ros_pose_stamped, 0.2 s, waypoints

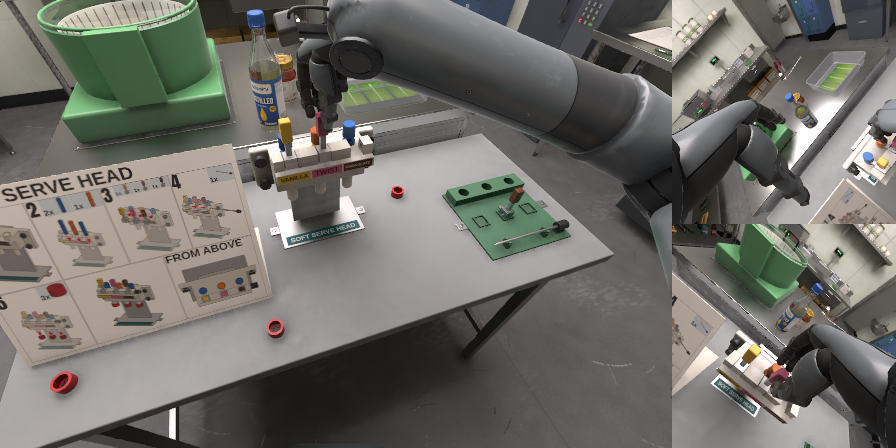R 552 22 305, 1 1 -100, 91 42 1, 27, tips 17 25 123, 25 68 125, 6 68 124, -13 40 63. L 577 193 484, 0 0 -100, -100 0 0, 96, tips 17 13 122, 29 -106 123, 6 -107 125, -18 -107 121. Base. Head 0 50. Camera 128 0 552, 65 0 -76, 0 -100 0
right_pose: {position: {x: 0.5517, y: 0.0218, z: 0.3050}, orientation: {x: 0.539, y: 0.842, z: 0.005, w: 0.000}}
right_gripper: {position: 0.0266}
right_thumb: {thumb_x: 0.0167, thumb_y: 0.0248, thumb_z: 0.1234}
right_index: {index_x: 0.0255, index_y: 0.0682, index_z: 0.1246}
right_middle: {middle_x: 0.0056, middle_y: 0.0676, middle_z: 0.1242}
right_ring: {ring_x: -0.0132, ring_y: 0.0400, ring_z: 0.0627}
left_pose: {position: {x: 0.5767, y: 0.1935, z: 0.4837}, orientation: {x: 0.707, y: -0.708, z: 0.000, w: 0.001}}
left_gripper: {position: 0.0960}
left_thumb: {thumb_x: 0.0169, thumb_y: 0.0126, thumb_z: 0.1220}
left_index: {index_x: 0.0291, index_y: -0.1060, index_z: 0.1235}
left_middle: {middle_x: 0.0056, middle_y: -0.1069, middle_z: 0.1246}
left_ring: {ring_x: -0.0180, ring_y: -0.1070, ring_z: 0.1210}
base: {forward: 0.0000, left: 0.0000, turn_left: 0.000}
head: {pan: -0.001, tilt: 0.864}

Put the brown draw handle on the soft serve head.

right_gripper: {position: 0.0267}
right_thumb: {thumb_x: 0.0167, thumb_y: 0.0251, thumb_z: 0.1238}
right_index: {index_x: 0.0259, index_y: 0.0683, index_z: 0.1242}
right_middle: {middle_x: 0.0056, middle_y: 0.0679, middle_z: 0.1242}
right_ring: {ring_x: -0.0133, ring_y: 0.0400, ring_z: 0.0660}
left_pose: {position: {x: 0.5766, y: 0.1934, z: 0.4838}, orientation: {x: 0.707, y: -0.708, z: 0.000, w: 0.001}}
